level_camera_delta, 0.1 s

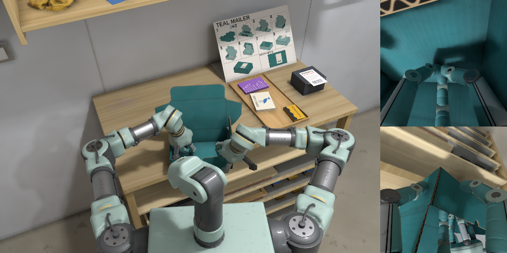R 84 1009 890, -21 89 40, -95 -9 -31, 56, tips 0 -36 147, 33 19 147, -29 17 146. L -63 1044 978, 22 95 22, -91 28 -30, 0, tips 0 1 144, 4 -7 146, -6 -6 147. Base. Camera 1061, -4 68 73, 100 5 0

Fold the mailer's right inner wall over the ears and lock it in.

R503504497502479486498t500501501i497498499m499501500 L499510498499500500544t500475481i468523468m534522466 B500500500
